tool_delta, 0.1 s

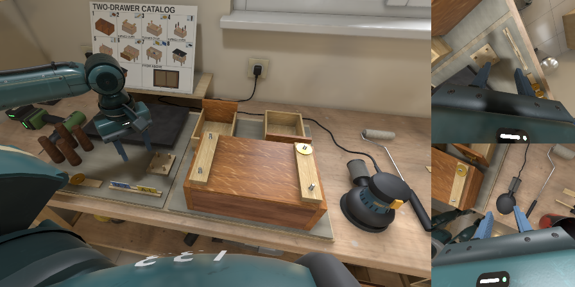R 424 231 272, -14 95 27, 90 1 44, 44. L -206 382 355, 0 100 -1, -83 0 -56, 52. Base. Head 26 45. Camera 542, 0 71 71, 100 0 0

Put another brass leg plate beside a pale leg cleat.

R500500500500500500500 L469546512501499500500 B500500500
